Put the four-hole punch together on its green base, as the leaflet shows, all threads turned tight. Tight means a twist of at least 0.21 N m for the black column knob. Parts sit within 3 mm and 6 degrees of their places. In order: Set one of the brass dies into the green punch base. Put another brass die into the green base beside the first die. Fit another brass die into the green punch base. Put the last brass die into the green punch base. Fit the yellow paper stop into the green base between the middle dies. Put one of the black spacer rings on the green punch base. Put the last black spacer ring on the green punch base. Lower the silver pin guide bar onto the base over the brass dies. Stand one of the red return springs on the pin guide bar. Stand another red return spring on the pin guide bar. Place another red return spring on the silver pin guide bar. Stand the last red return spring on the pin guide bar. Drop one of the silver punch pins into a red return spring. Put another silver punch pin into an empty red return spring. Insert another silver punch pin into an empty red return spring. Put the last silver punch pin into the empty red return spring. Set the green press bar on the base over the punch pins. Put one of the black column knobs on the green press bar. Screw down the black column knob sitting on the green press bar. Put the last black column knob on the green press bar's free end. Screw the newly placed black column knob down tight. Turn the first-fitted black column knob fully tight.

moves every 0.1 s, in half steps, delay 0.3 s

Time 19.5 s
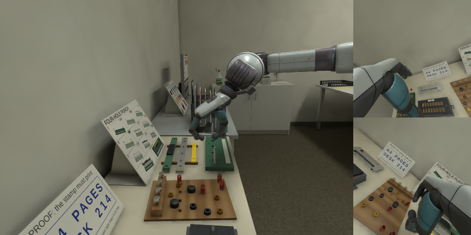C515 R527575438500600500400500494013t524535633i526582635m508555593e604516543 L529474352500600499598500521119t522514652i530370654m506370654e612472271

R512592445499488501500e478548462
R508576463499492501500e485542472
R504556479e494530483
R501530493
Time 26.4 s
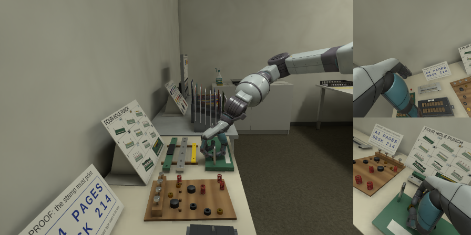C515 R539614483501598479400500494002t524541634i527572636m509556579e645520568 L529474352500600500598500521119t522514652i530370654m506370654e612472271

R500502506
hold
R501504501
R500506497510500501500
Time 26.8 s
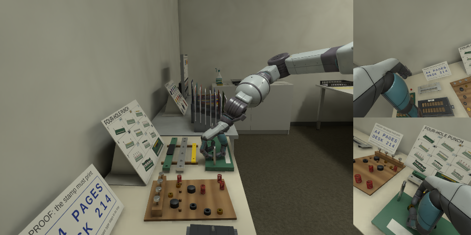C515 R539615483501598479400500494002t524541634i527572636m509556579e645520568 L529474352500600500598500521119t522514652i530370654m506370654e612472271

R500506494521500501500
R501504493527500501500
R498504493528500502500
R498504496520500502500
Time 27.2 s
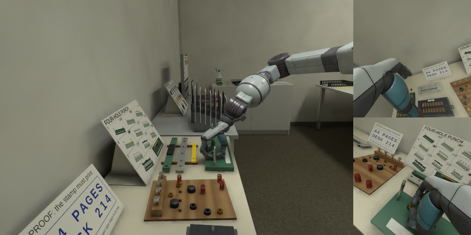C515 R539615484501598480400500494002t524541634i527572636m509556579e645520568 L529474351500600500598500521119t522514652i530370654m506370654e612472271

hold
hold
Rt500508497
Rt500503499i501496499
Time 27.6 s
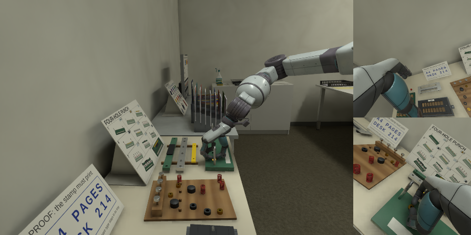C515 R539616483500600499400500494002t525541633i527572636m509556579e640522566 L529474351500600500598500521119t522514652i530370654m506370654e612472271

Rt500499500i500501500
hold
hold
Rt500497500i499505500m500499503
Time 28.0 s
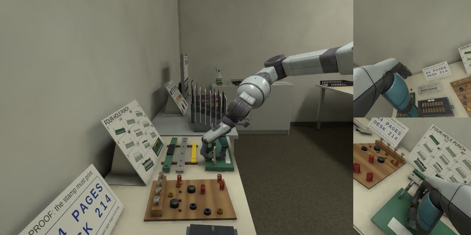C515 R539616483500600500400500494002t525541634i527572636m509556579e639522565 L529474351500600500598500521119t522514652i530370654m506370654e612472271

Rm500500507
Rt500499500m500500507
Rm500500508
Rm500500507
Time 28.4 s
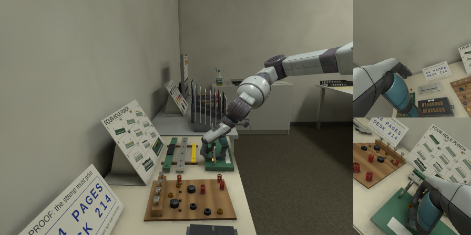C515 R539616483500600500400500494004t524540634i527573636m509555579e639522565 L529474352500600500598500521119t522514652i530370654m506370654e612472271

Rm500499506
Rm500500503
Rm500500502
hold
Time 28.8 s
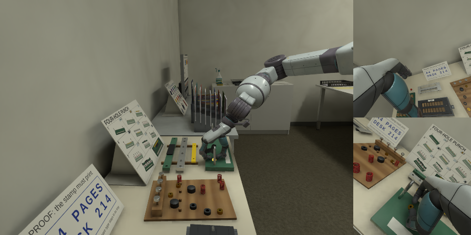C515 R539616483500600500400500494007t524539634i526577636m509555589e639522565 L529474351500600500598500521119t522514652i530370654m506370654e612472271

hold
R500494497t500498499i500502499
R498490496t500495500i500506499
hold
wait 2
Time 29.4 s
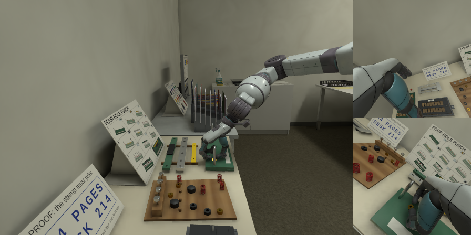C515 R539616483500600500400500494007t524539633i526577636m509555593e639522565 L529474352500600500598500521119t522514652i530370654m506370654e612472271

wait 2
R500504500
R500510500
R500510500
hold
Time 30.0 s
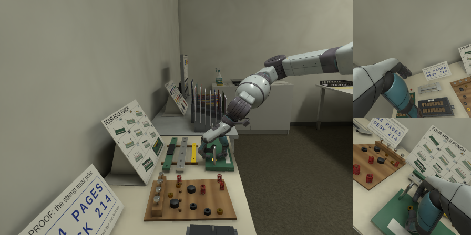C515 R539615483500600500400500494014t524534634i526583635m509555593e639522565 L529474352500600500598500521119t522514652i530370654m506370654e612472271

R500502500
R500504500
hold
hold
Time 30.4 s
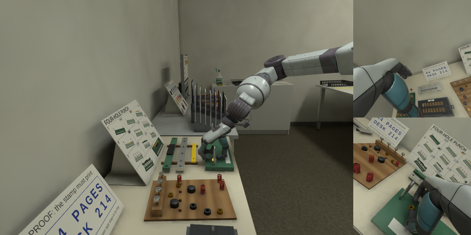C515 R539616483500600500400500494014t524534634i526583635m509555593e639522565 L529474352500600500598500521119t522514652i530370654m506370654e612472271

R501502501
Ri499500501
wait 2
Rt500504500i500497500
Rt500505500i501495500
hold
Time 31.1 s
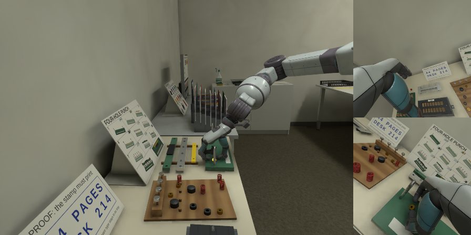C515 R539617483500600500400500494014t524534634i526583635m509555593e639522565 L529474351500600500598500521119t522514652i530370654m506370654e612472271

R500502500i501495501
Ri500496501
Rt500501500i500495501
Rt499502500i500495500
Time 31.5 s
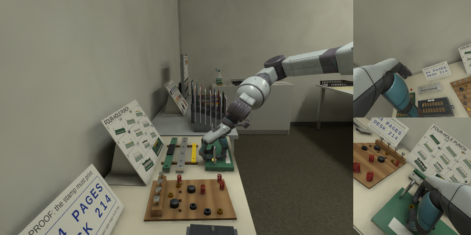C515 R539617483500600500400500494008t524538633i527578635m509555593e639523565 L529474352500600500598500521119t522514652i530370654m506370654e612472271

Rt500504500i501495500
Rt500504500i501495500
Rt500501499i500499500
Rt500503498i500498499m500500498
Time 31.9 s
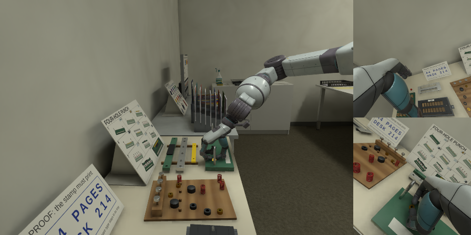C515 R539617483500600500400500494003t524540634i527572635m509555593e639522565 L529474351500600500598500521119t522514652i530370654m506370654e612472271

Ri500497498m500499496
Rt501505498i501496498
Rm500500496
Rm500500496
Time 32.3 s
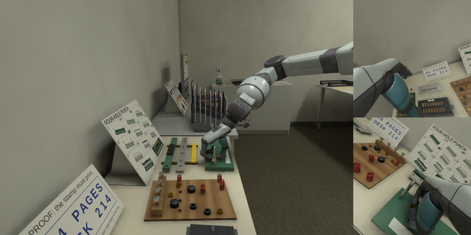C515 R539617483500600500400500494003t524540634i527572635m509555592e639522565 L529474351500600500598500521119t522514652i530370654m506370654e612472271

Rm500500496
hold
Rt501506497i501495498m500500496
hold
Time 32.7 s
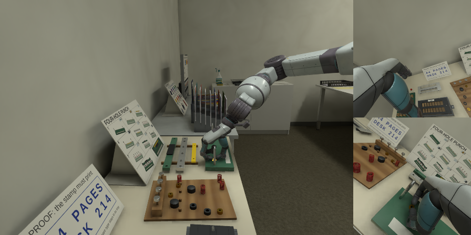C515 R539617483500600500400500494002t524540634i527572635m509554587e639523565 L529474352500600500598500521119t522514652i530370654m506370654e612472271

R500498500t501507497i501494498m500500496
R500494500
R500490500m500501497
R500488500
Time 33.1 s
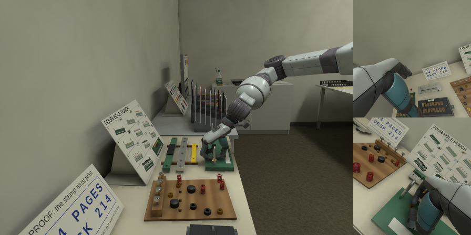C515 R539617483500600500400500494002t524540634i528572635m509554583e639523565 L529474352500600500598500521119t522514652i530370654m506370654e612472271

R500488500
R500488500
R504490498
R511492497
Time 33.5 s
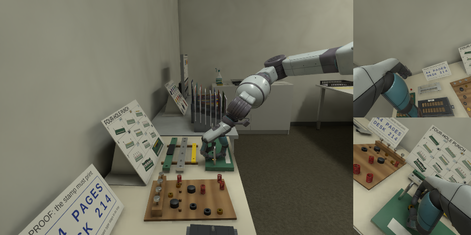C515 R539615483500600500400500494002t524540633i528571636m509555579e639522565 L529474352500600500598500521119t522514652i530370654m506370654e612472271

R520496497
R523498497
R524500498
R523500500501500499500
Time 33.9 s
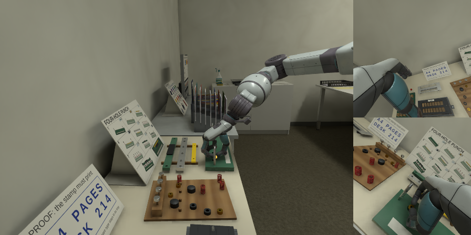C515 R541613483500600500400500494002t524540633i528571636m509555579e640521566 L529474352500600500598500521119t522514652i530370654m506370654e612472271

R517500500
hold
hold
hold
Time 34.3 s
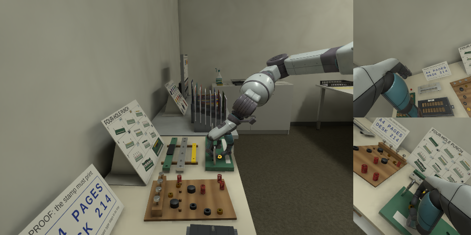C515 R545613482500600500400500494002t524540633i528571636m509555579e643521567 L529474352500600500598500521119t522514652i530370654m506370654e612472271

R500502500
R500506500
R500508500
R500508500
R500508500
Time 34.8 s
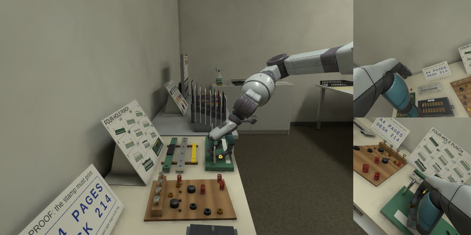C515 R546613482500600500400500494002t524540633i528571636m509555579e643521567 L529474352500600500598500521119t522514652i530370654m506370654e612472271

R500508500
R500500500
hold
hold
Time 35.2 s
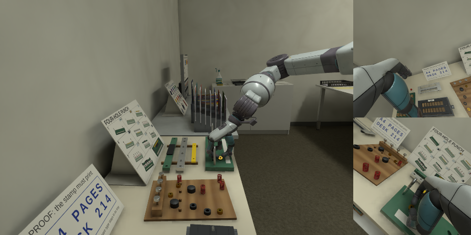C515 R546614482500600500400500494002t524540633i528571636m509555579e643521567 L529474352500600500598500521119t522514652i530370654m506370654e612472271

hold
hold
hold
Rt501503499i500497498
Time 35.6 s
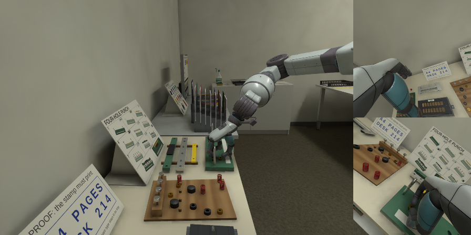C515 R546614482500600500400500494002t524540633i528571636m509555579e643521567 L529474351500600500598500521119t522514652i530370654m506370654e612472271

Rt500501500i500499500
Rt500499500i500501500
hold
Rt500498500i500502500
Rt500496500i499506500m500499506
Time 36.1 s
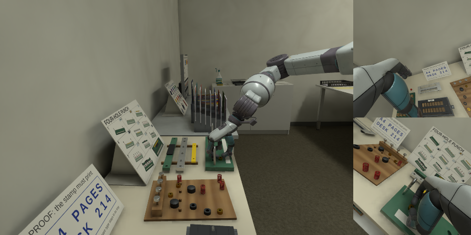C515 R546614482500600500400500494002t524540634i527571636m509555579e643521567 L529474352500600500598500521119t522514652i530370654m506370654e612472271

Rt500493500i499509500m500500507
Rt500493500i498509499m500500507
Rt500496500m500500507
Rt500500499m500500506
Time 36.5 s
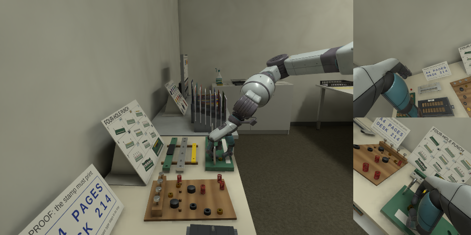C515 R546614482500600500400500494007t524538634i527575636m509554582e643521567 L529474352500600500598500521119t522514652i530370654m506370654e612472271

Rt500501500i500501500m500500505
hold
hold
R501486499t500501500i500499500m500500501
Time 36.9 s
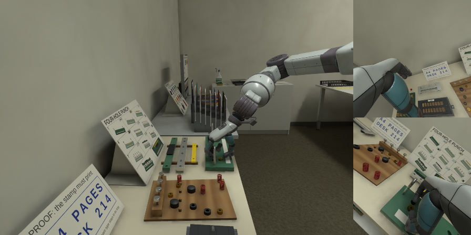C515 R546614482500600500400500494015t524533633i526582635m509554591e643521567 L529474352500600500598500521119t522514652i530370654m506370654e612472271

R501470499t500503499i500497499m500500499
R501454499t500501500i500499500m500500501
R500452500
R500472500m500500501
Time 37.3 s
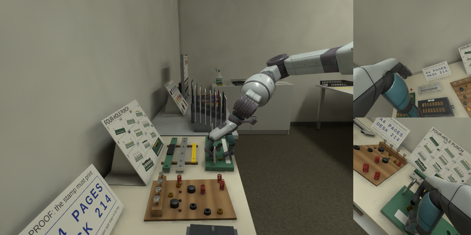C515 R546612482500600500400500494014t524534633i526582635m509554593e643521567 L529474352500600500598500521119t522514652i530370654m506370654e612472271

R500494500
hold
hold
hold
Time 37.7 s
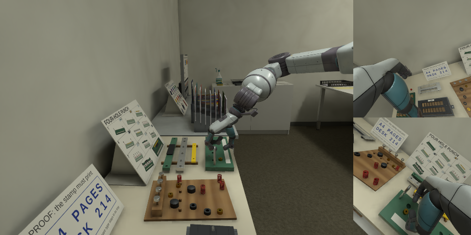C515 R546605482500600500400500494013t524535633i526581635m509554593e645519568 L529474351500600500598500521119t522514652i530370654m506370654e612472271

hold
R499516499
R499532499
R499542499
R499538501
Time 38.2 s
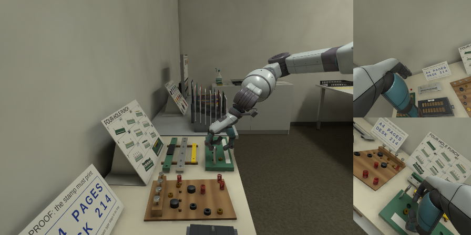C515 R546605482500600500400500494013t524535633i526581635m509554593e645519568 L529474352500600500598500521119t522514652i530370654m506370654e612472271

R500532500
R501524499
hold
hold
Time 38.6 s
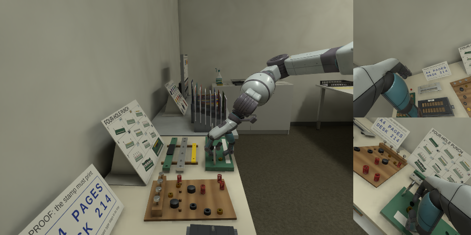C515 R546612482500600500400500494013t524535633i526581635m509554593e643521567 L529474352500600500598500521119t522514652i530370654m506370654e612472271

hold
Rt500504500i500497500
Rt500505500i500495500
hold
Ri500495500
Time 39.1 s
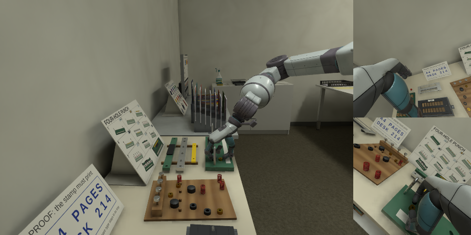C515 R546615482500600500400500494013t524535633i526581635m509554593e643523567 L529474352500600500598500521119t522514652i530370654m506370654e612472271

Ri500495500
Rt500501500i500495500
Rt500503500i500495500
Rt500499500i500499500
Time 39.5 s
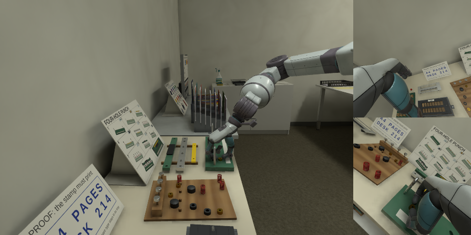C515 R546615482500600500400500494006t524539633i526577635m509554593e643523567 L529474352500600500598500521119t522514652i530370654m506370654e612472271

Rt501502498i501498498m500500499
Rt501503498i501497498m500500496
Rt501504498i501496498
R500502500t500504499m500500496
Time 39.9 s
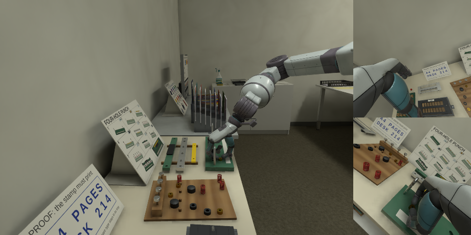C515 R546615482500600500400500494003t524540634i527572636m509554593e643522567 L529474352500600500598500521119t522514652i530370654m506370654e612472271

Rt500505499m500500496
Ri500495498m500500496
Rt501506498m500500496
R499494501
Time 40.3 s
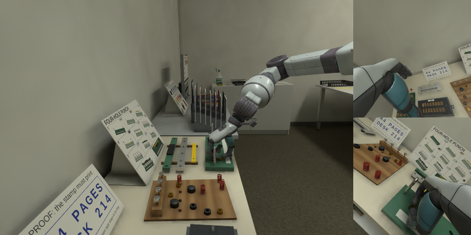C515 R546615482500600500400500494003t524540633i527572635m509554589e643523567 L529474352500600500598500521119t522514652i530370654m506370654e612472271

R499482501t501507497i501494497m500500497
R487472502t501508497i501493497m500501497
R466472504e483488495
R460486504t501509496i502492496m500501497e476492491
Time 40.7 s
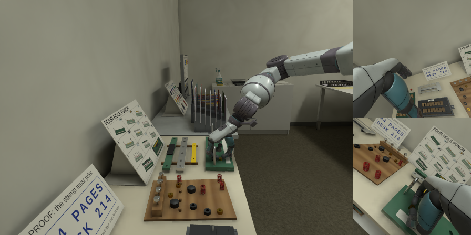C515 R546615482500600500400500494002t524540633i527572635m509555584e643522567 L529474351500600500598500521119t522514652i530370654m506370654e612472271

R475508503e483502492
R490518502e493508496
R499512501
hold
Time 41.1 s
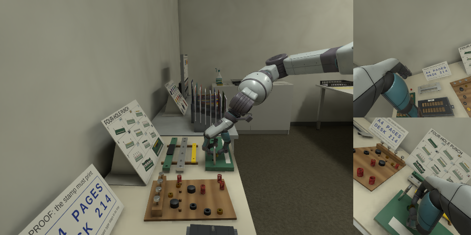C515 R541610482500600500400500494003t524541633i527572635m509556581e641521566 L529474351500600500598500521119t522514652i530370654m506370654e612472271

hold
hold
R501500499
R506500500
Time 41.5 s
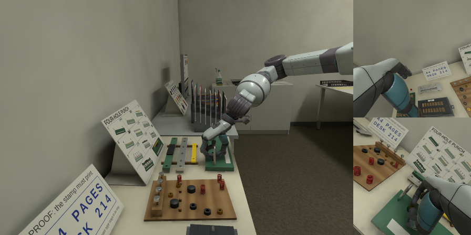C515 R539613483500600500400500494003t524541633i528572635m509556580e640522566 L529474352500600500598500521119t522514652i530370654m506370654e612472271

R507502501
R507504501
R506506500
R503510500
